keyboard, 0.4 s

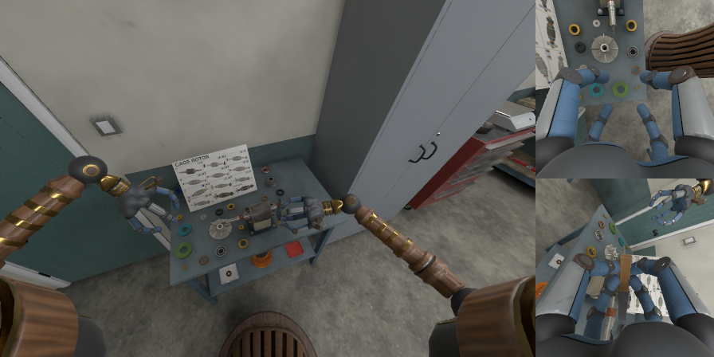R 57 666 409, -95 31 -2, -13 -33 93, 23, tips 0 -22 175, 20 4 175, 2 20 175, -20 -4 175. L -398 611 377, 42 91 1, 80 -37 -47, 79, tips 0 49 179, 50 0 179, 0 -50 179, -49 0 179. Base. Head 0 46. Camera 895, 0 72 69, 100 0 0

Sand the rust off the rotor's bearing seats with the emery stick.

R> d24 f19 s25 i7 q6 j13 x15
